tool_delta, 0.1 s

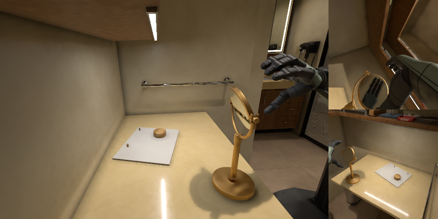R 284 125 433, -88 47 -6, -37 -75 -55, 115, tips 19 -29 138, 27 141 139, 5 142 140, -16 142 135. Base. Camera 426, -1 33 94, 100 4 0

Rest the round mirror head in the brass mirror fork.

done
